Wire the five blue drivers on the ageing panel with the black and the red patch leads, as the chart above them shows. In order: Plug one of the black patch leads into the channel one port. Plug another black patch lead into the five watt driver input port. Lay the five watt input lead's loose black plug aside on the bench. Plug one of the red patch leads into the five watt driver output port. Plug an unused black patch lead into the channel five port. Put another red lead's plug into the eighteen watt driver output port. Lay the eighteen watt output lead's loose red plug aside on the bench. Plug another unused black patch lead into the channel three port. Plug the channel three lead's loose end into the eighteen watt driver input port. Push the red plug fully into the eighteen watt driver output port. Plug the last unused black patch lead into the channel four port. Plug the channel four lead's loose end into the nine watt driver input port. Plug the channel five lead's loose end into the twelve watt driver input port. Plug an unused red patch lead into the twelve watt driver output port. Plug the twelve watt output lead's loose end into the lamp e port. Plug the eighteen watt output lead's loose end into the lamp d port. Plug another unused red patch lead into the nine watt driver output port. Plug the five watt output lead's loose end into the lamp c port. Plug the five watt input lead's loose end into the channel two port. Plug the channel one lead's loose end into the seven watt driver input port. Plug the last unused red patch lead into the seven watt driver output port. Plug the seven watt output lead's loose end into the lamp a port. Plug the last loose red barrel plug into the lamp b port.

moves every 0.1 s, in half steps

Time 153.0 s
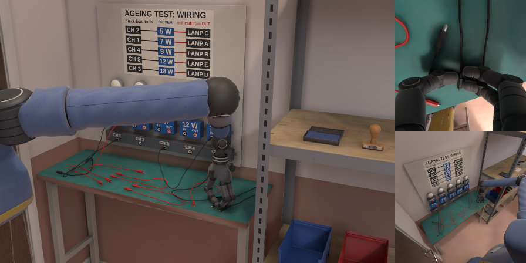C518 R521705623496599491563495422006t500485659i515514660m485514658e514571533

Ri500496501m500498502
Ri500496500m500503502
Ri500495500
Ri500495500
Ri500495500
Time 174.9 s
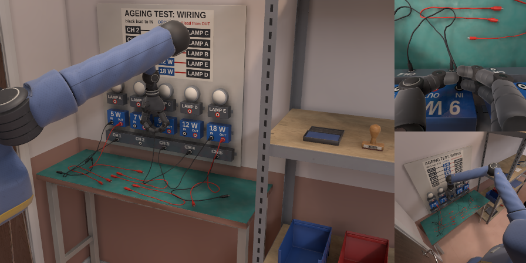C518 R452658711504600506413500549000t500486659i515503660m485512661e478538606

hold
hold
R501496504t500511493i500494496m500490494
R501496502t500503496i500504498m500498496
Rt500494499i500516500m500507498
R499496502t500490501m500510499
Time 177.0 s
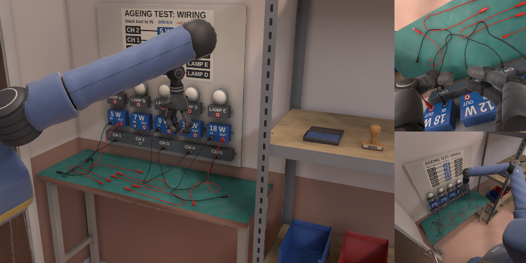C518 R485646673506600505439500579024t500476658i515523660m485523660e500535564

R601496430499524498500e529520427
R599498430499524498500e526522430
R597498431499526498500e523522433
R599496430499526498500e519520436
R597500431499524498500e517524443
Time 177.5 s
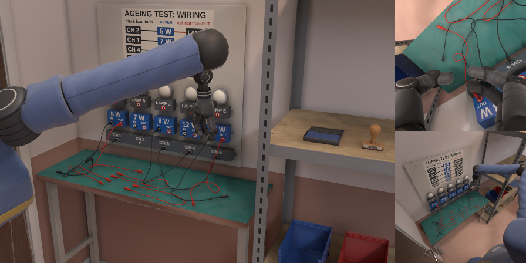C518 R514646654507600503460500592024t500476658i515523660m485523660e507540543

R588510437499522498500e515526450
R576526445499520498500e514530461
R548554465499514496500e512536482
R524580483e510540499
R507592494499502498500e509540510
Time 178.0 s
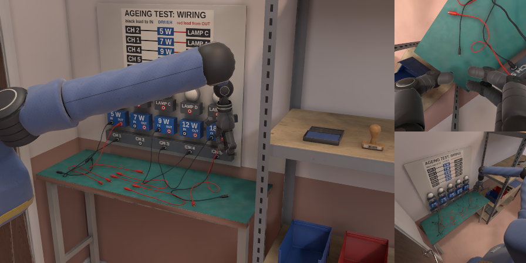C518 R531659641508600502474500597024t500476658i515523660m485523660e510548534

R499594498e508540514
R498596499e508544514
R496586499e508544512
R496564499e508546506
R496536499e507542502
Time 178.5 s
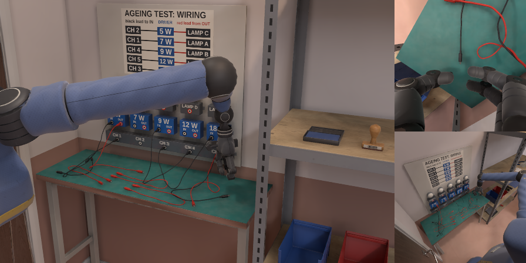C518 R532682641508600501475501597024t500476658i515523660m485523660e512559538

R496516499e504528501
hold
hold
R498496499
R498498499t500502500i500498500m500498500
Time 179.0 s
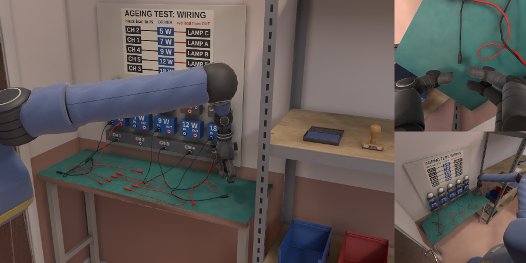C518 R532686641509600502475500597024t500476658i515523660m485523660e513561537

R493508498t500502499i500498499m500498499
R488522495t500501500i500498500m500498500
R481544493502498499500t500502499i500498499m500498499
R475560493502496499500t500499501i500501501m500501501
R477560494t500502499i500498499m500498499e505548503
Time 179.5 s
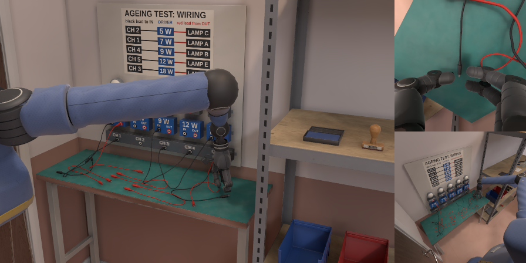C518 R528697640509600502473500596020t500478658i515521659m485521660e513566538

R484552496500498500500t500499501i500501501m500501501
R491538496t500500501i500500501m500500501
R494524500m500500501
R496514499
R498508499
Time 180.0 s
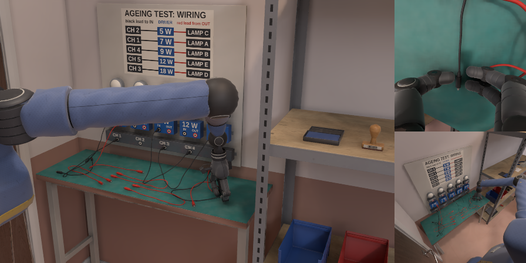C518 R526706640508600502473500596019t500478659i515520659m485521660e514572539

hold
Rt500505500i500496501m500495500
hold
Rm500495500
Rt500498501i500497502m500495500
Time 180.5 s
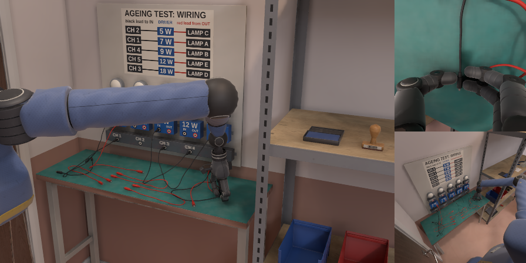C518 R526706640508600503473500596010t500483658i515516658m485516660e514573539

Ri500497502m500495500
Ri500497502m500495500
Ri500497502m500495500
Ri500497502m500500499
Ri500497502
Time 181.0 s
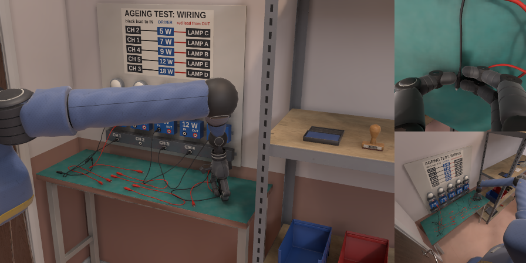C518 R526706640508600503473500596008t500481658i515512659m485511660e514573539

Ri500497502
Ri500497502
Ri500497502
Ri500497502
Ri500497502
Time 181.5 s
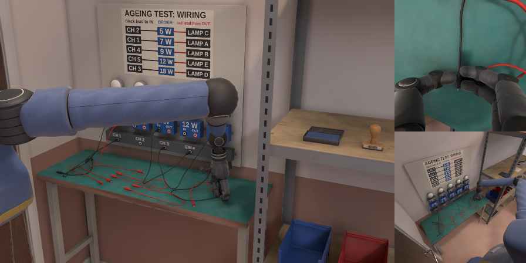C518 R526706640508600503473500596006t500481658i515508659m485512660e514573539

Ri500496501
hold
Rt500501500i500501501
Rt500506499i500499500m500497499
Rt500510496i500495498m500493497
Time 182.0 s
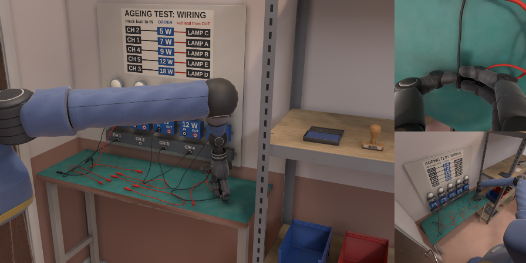C518 R526706640508600503473500596004t500483658i515507658m485512660e514573539

Rt500512494i500492496m500491495
R497500497t500511494i500491496m500491495
R497490497t500510495m500491496
R497470497t500507497i500493498m500493497
R497450497t500508496i500493497
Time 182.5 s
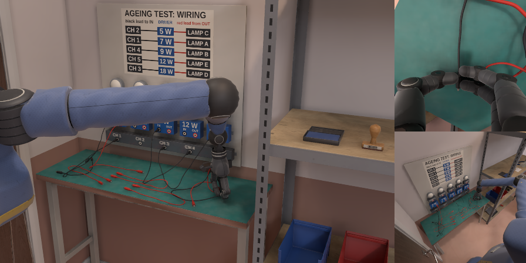C518 R526702639508600503472500596001t500485658i515507660m485510659e514572538

R497446497t500509496i500492497m500493497
R498460499
R498476501t500508496
R498488501t500509496
hold
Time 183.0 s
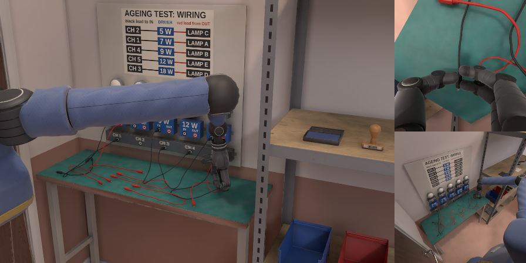C518 R526695640508600503472500596001t500485659i515507661m485511660e514569535

hold
hold
hold
hold
R494480493e500490492
R489458484
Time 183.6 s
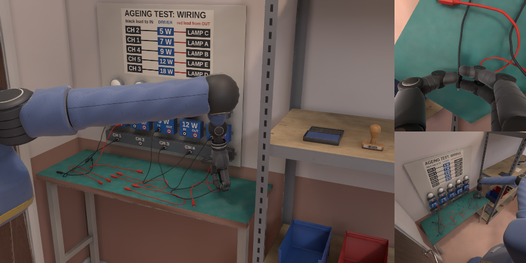C518 R526694639508600503472500596001t500485659i515507661m485511660e514568535

R484428473500498500500
R475408470500496500500t500509495i500491495m500491496
R456408483500488500500t500511494i500490494m500490495e497470476
R435422504498478501500t500512493i500489494
R412442525496466501500m500489494
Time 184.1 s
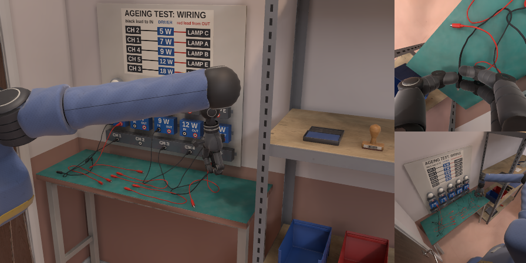C518 R519674634509600504466499594001t500485659i515507661m485510660e513561526

R396460542496456501500
R389470548497454503500t500513492i500489493e490472561
R389470548497454503500e489470563
R387468549499452502500e487472564
R390470550499452502500e484470567
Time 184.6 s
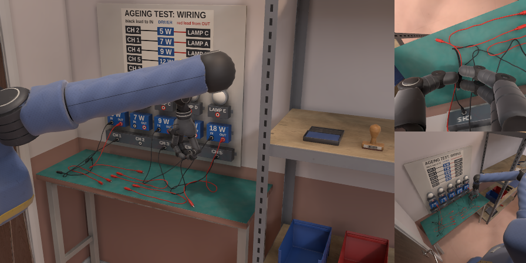C518 R490664646506600505431501572001t500485659i515506661m485510661e510553541

R394472553501454502500e473450574
R409474559501460502500e470450577
R444478572500470500500e472468577
R482486582501480502500t500511493i500490494m500490494
R514492587501490502500t500512493i500489494m500489494
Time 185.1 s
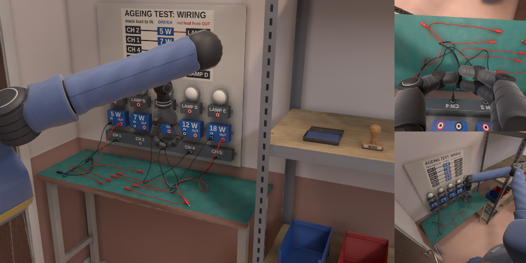C518 R469658666503600506409500542001t500485659i515506661m485510661e503542563

R534496590t500511494i500490495m500490495
R537496587t500510495i500491495m500491496e475502565
R533496580t500511494i500490494m500490495e474500562
R523492560t500513492i500489493m500489494
R514494535i500488493
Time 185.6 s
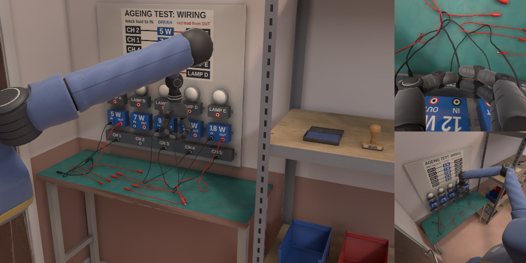C518 R478658689502600506408500540001t500485659i515506661m485510661e496542579

R506496513t500512493i500489494m500490494
R501498502t500510494i500491495m500492495
hold
hold
hold
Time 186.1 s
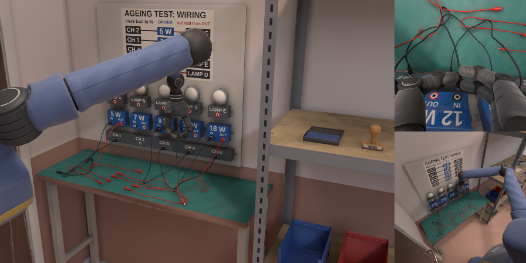C518 R479658691503600506409500540001t500485659i515506661m485510661e496542581

hold
R501496502
R502496506
R503496510
R503496512
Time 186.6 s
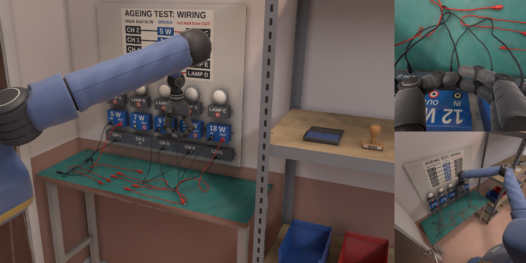C518 R480658692503600507409500540001t500485659i515506661m485510661e495542582

R503496512
R501494512
R501494510
R503496510
R503496510
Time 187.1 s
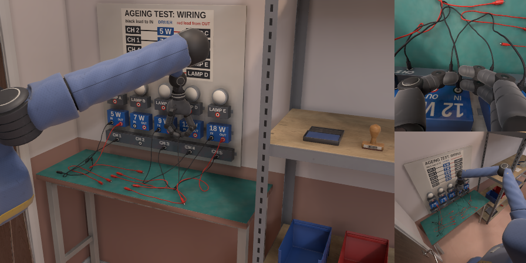C518 R481658695503600506409500540001t500485659i515506661m485510661e494543585

R503496510
R503496512m500491495
R504494513t500512493i500490494m500490494
R504494513t500513492i500489493m500489493
R503496512t500514492i500488493m500488493
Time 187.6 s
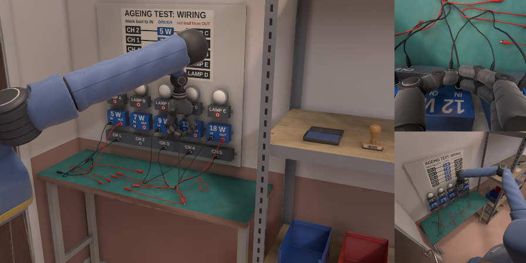C518 R482658697503600506409500540001t500485659i515506661m485511661e493543587

R502496508
hold
hold
R499496504t500512493i500491494m500490494
R499496502t500504496i500501496m500499496
Rt500494500i500512499m500508499
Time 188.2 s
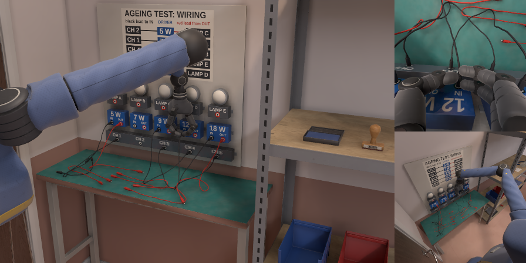C518 R483658698503600506409500540001t500485659i515507661m485511661e493543587

R498496501t500491499i500513499m500512499
Rt500490501i500514501m500512501
R496492499t500495500i500508501m500510501
R493480496i500504500m500507500
R487468491500496500500e495482497
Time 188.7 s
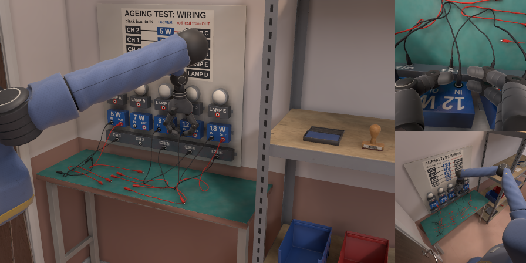C518 R483656698503600507408500540025t500476659i515522660m485525660e493542586

R468450490498486501500m500501500
R443440491498472501500m500497500
R412456496498456501500
R388482501498442499500m500497500e475478530
R374494505498436501500e471480537
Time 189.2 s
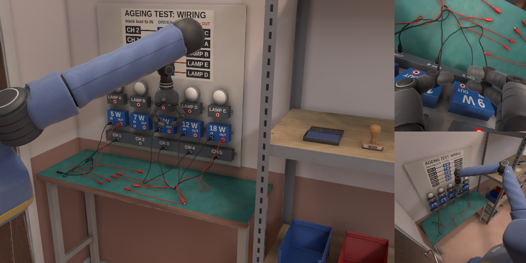C518 R464646697501600506400501508025t500476659i515523660m485523660e489534588

R370496504499436502500e471484537
R371498499501436502500e469488538
R371498499501434502500e466488541
R375498500501436502500e465488543
R376500502501436502500e463490544
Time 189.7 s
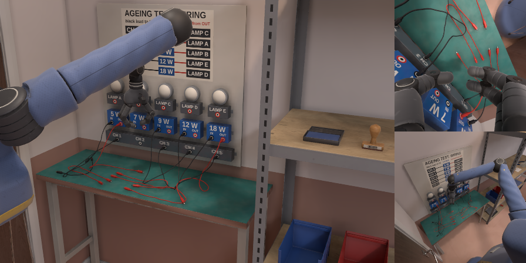C518 R429646698497600506414500449025t500476659i515523660m485523660e479528598

R382510500502440501500e463498546
R399526502503450503500e470510542
R429554499501464504500e482528538
R465580500501482502500e497550534
R487594499501494502500e506562529
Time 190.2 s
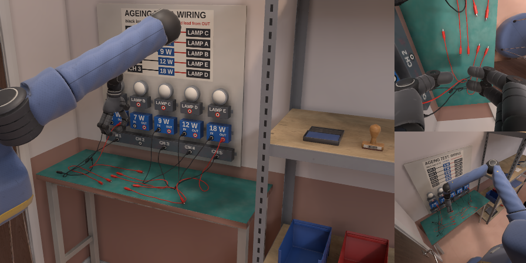C518 R406658698494600505442500418025t500476659i515523660m485523660e471531610

R498600499e511566524
R498598499e505566526
R498588499e504560522
R498562499
R498538499502500499500
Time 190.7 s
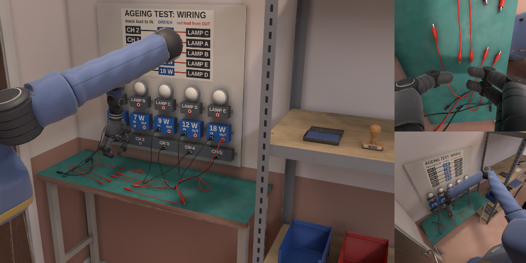C518 R406683698493600504443499418025t500476659i515523660m485523660e472546617

R498516499
hold
hold
hold
R503512495t500502500i500498500m500498500
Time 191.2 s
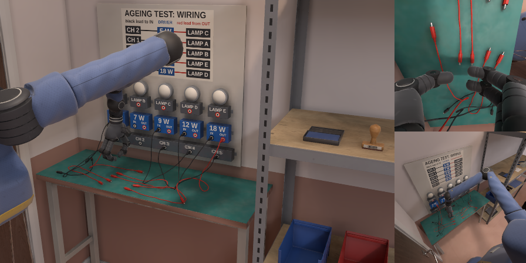C518 R406686698493600505443500418025t500476659i515523660m485523660e472548617

R512528490499500502500t500502498i500498499m500498499
R522548483497500503500t500502500i500498500m500498500
R527564480495500504500t500503499i500498499m500497499e516546498
R524566483495498504500t500501501i500499501m500499501e511544501
R516554489t500502499i500498499m500498499e509540502
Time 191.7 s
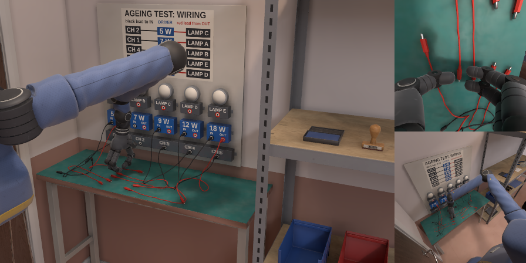C518 R412700694490599501443495418019t500479658i515520659m485520659e476557616

R507532496500500500500t500499501i500500501m500501501e503526503
R503514503
R506504513
R511498518
R511498518
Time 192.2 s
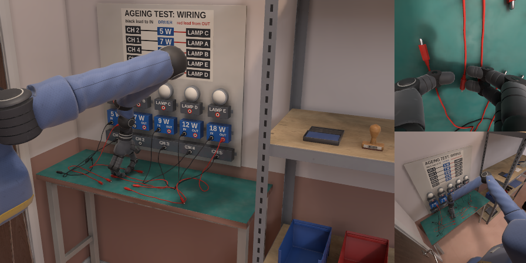C518 R415705696490599501443495418020t500478659i515520660m485520660e476560617

R508498514
hold
R498496499
R495496497
hold
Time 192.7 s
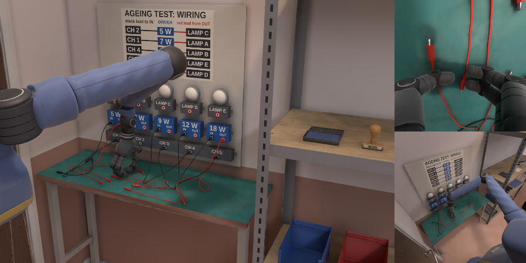C518 R416705697490599501443495418020t500478659i515520660m485521660e475561618

hold
hold
hold
R492496494502510499500
R487498489501518498500
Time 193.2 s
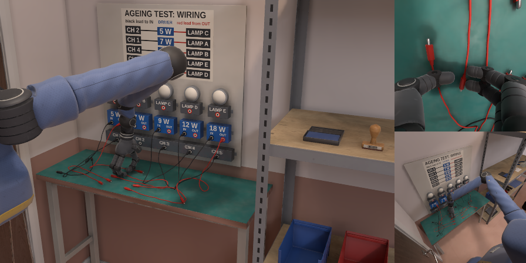C518 R415705697490599502441495420020t500478659i515520660m485521660e476561617

R487504491501514498500
R491508496502508499500
R496508499
R498506499
R498506499499500498500t500505500i500495500m500495500
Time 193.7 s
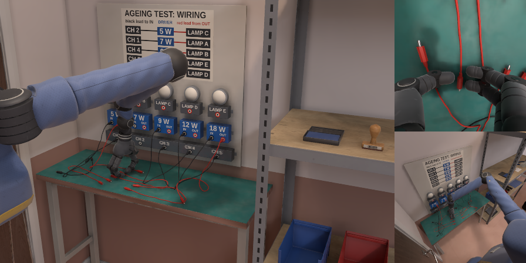C518 R414706696490599503435496424019t500478659i515520660m485520660e477562617

hold
Rt500505500
Rt500504500i500496501m500496501
Rt500503500i500496501m500496501
Rt500503500i500496501m500499501
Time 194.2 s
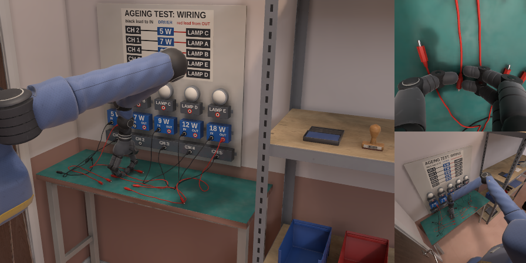C518 R414706696490600502435496424006t500485659i515514660m485513660e476562617

Rt500498500i500496500m500502500
Rt500498500i500495500
hold
Ri500496500
Ri500496501
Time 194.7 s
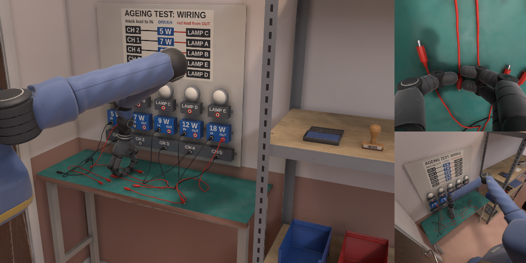C518 R414706696491600503435496424005t500484658i515508659m485514659e476562617

Ri500496501
Ri500496501
Rt500501500i500501500
Rt500505498i500498499m500497499
Rt500510495i500495497m500493497
